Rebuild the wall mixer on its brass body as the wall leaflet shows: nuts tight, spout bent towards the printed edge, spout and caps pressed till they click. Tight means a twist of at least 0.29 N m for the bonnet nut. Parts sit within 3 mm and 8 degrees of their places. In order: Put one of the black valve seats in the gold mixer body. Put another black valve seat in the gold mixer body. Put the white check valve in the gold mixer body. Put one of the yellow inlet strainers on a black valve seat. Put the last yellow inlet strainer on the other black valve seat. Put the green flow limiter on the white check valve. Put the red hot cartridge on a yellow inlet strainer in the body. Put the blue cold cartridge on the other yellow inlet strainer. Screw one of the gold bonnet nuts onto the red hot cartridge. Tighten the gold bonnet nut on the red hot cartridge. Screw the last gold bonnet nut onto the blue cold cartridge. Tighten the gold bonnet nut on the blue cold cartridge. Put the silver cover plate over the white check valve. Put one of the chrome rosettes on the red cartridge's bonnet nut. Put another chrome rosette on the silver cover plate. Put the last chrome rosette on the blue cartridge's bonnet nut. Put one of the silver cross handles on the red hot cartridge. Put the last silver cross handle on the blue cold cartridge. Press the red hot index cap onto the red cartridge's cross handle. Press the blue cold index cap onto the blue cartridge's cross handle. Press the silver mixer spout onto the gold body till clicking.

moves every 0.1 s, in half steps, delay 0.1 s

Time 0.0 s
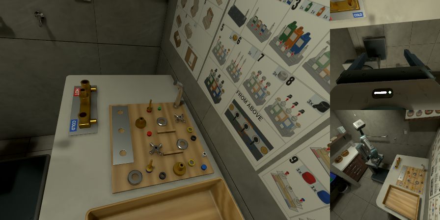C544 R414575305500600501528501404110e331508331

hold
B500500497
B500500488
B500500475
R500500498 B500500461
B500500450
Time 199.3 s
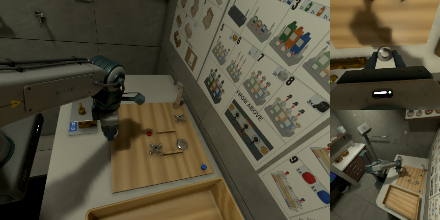C544 R472617338500600500528500404046e430536266

R420470597e504462560
R420470597e503464566
R422472597e501466570
R422474597e499468574
R429474587e497470570
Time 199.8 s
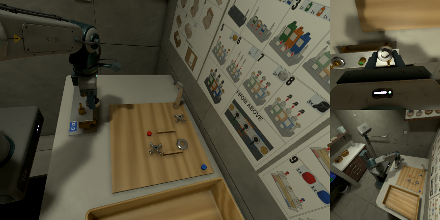C544 R451610363501600500528500404046e429526283

R441480574e496476562
R460498550e500486546
R479516527
R492516510
hold
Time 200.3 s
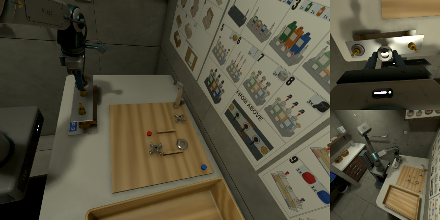C544 R439609377500600500528500404046e429523294

R500500500
hold
R500502500
R500510500
R500522498498500500500
R500524500
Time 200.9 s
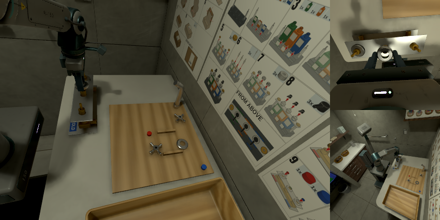C544 R439611377500600500528500404046e430523295

R500518500
R500512500
R500510498
R500506500
hold
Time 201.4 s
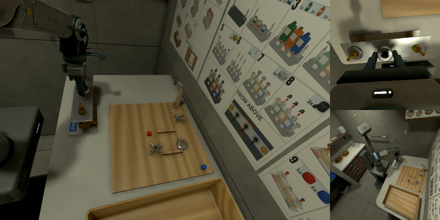C544 R439616377500600500528500404046e430523297

hold
hold
R500514500
R500528500
R500530500e512506508
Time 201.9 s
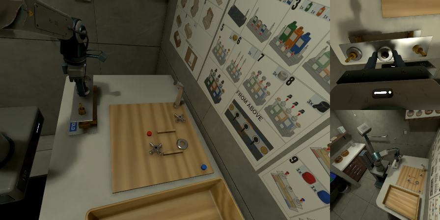C544 R439618377500600500527500404046e431523298

R500520498e510506504
Re504502502
R500502500
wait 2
R500502500500500498511
hold
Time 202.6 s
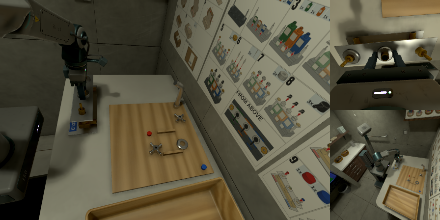C544 R439621377500600500528500404046e432523298

hold
hold
R500490500
R500472500
R512454496e493500480
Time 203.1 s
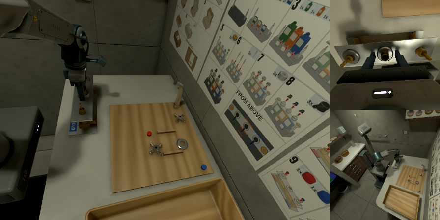C544 R439620377501600500528500404057e431523298

R532444489500498500500e499506470
R563460476500496502500e511516466
R591490466500494502500e529528467
R612516458498492500503e541540470
R618524457498490500500e545544474
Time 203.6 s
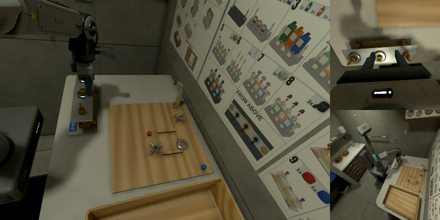C544 R454611372500600500531500405057e436528289

R618524457500490500500e545546476
R620524457500492500500e545546480
R620526457500492498500e545548486
R618524459498492498500e544550490
R618524459498490498500
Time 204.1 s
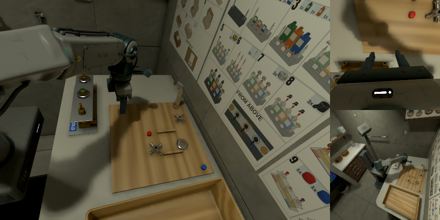C544 R488618359500600500539500408060e448541284

R620524457500490500500
R620524457500490500503
R620524457500492498500
R618524461498492498500
R616524460498492498500
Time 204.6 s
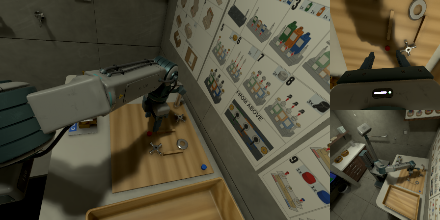C544 R517623349499600500546500411063e460556286

R608522462500492498500
R593518468500492498500
R575512475500494498500
R553510484498496498500
R532506491
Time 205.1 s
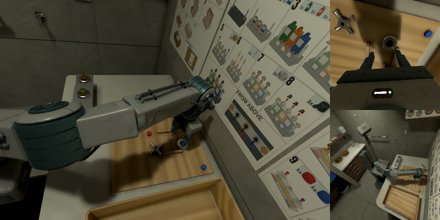C544 R541628341499600500551501414063e468568294

R514502497
hold
R500498500500500500500
hold
hold
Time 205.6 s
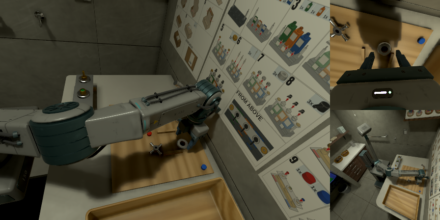C544 R544628340500600500552500414063e469569296

R502514502502500500500
R506528504
R506534502502500498500
R502528502
R498520500
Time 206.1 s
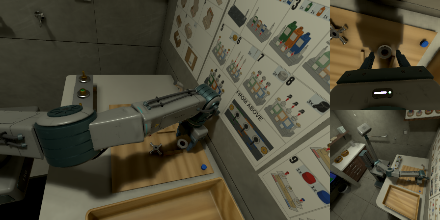C544 R545634341500600501552501414063e469572295

R500514500
R500508500
hold
hold
R500500500500500500480
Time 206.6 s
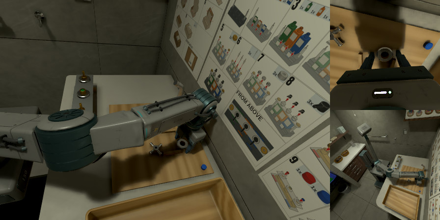C544 R544636341501600501552501414063e470573295

hold
hold
hold
R500498500500500500495
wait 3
R496482502
R488464502
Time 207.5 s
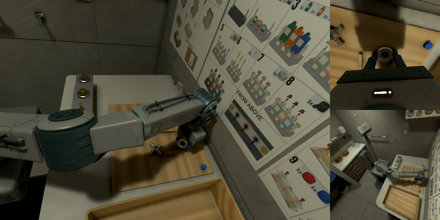C544 R544636341500600501552501414047e469572295

R458458504500502500500
R426464509500506500500
R399466512502508500500
R385464516502510502500
R377462515502510502500
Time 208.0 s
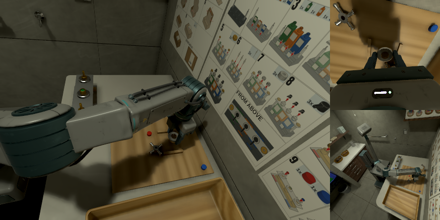C544 R528626343501600501548500412047e460558284

R375462515500510502500
R375462515500510502500
R377462517502510502500
R377462517502510502500e435442477
R375462517500508502500e433446483
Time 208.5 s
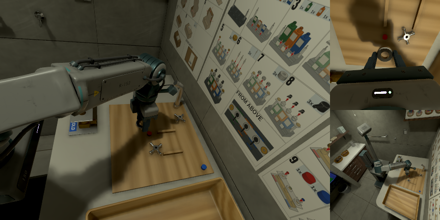C544 R495617347501600501540501408047e443540276

R375462517500508502500e430446487
R375462517500510502500e426448489
R377462517502510502500e426454491
R381464515502510502500e430462491
R393468514500508502500e442472490
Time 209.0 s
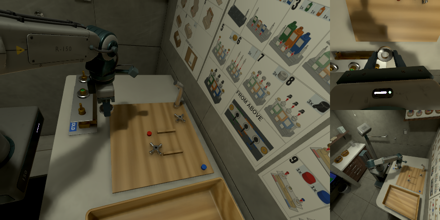C544 R463608351501600501532501405047e423527273

R411476513500506502500e456482492
R442496510e476492495
R470512505502502500500e492496500
R490514504502502500500e500498500
hold
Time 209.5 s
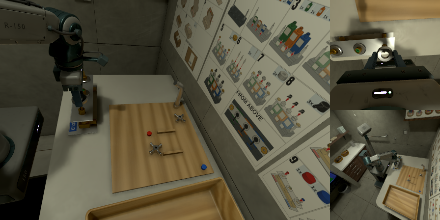C544 R446606353501600501528501404047e417524272

hold
R500498500
R500502500
R500516500498500500500
R500532502
R500540502498500502500
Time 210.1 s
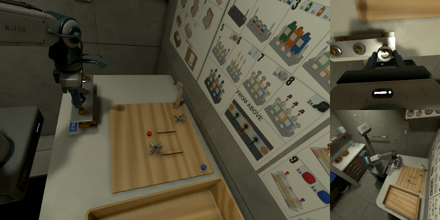C544 R446609353501600501528500404047e418524274

R500540500e516502513
R500532500500500500500e512504506
R500524498e508502504
R498522500
R500524500
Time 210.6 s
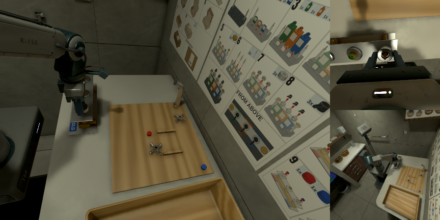C544 R446617353500600500528500404047e421524277

R500520500
R500514500
R500506500
hold
hold
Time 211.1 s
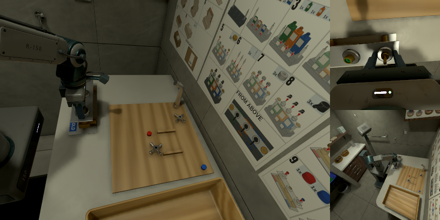C544 R446621353500600500528500404047e422524278

R500502500500500500511
hold
R500500500
hold
R500496498
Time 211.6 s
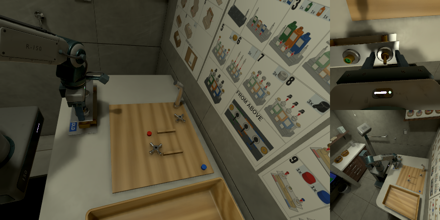C544 R446621353500600500528500404058e422524278

R500482500
R504464500
R526456505500496500500e504506492
R552456510500490500503e524514499
R585466517500484500500e547520514
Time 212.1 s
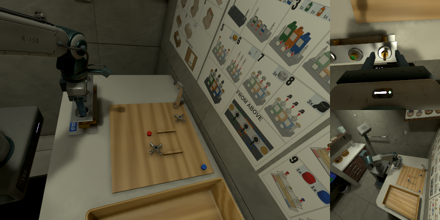C544 R451613354500600500531500405061e422525276

R607476524500480500503e565528527
R619482527498480500500e575534533
R621484527498480500500e577540535
R621484525500478500500e577544537
R621484525500478498505e572548541
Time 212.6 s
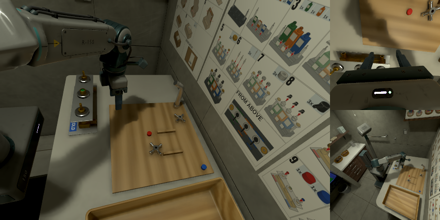C544 R484606361499600500550501413069e441534284

R621484527500478498500
R621484527500478498500
R621484527500478498500
R621484527498478498504
R621482527498478498500
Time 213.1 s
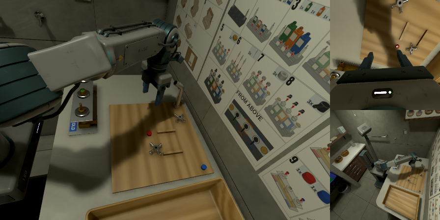C544 R516601368499600500566500425073e458548300

R615484526500480498500
R581492519500486498500
R544502510500492498500
R526504505500496498500
R524504505500496498503
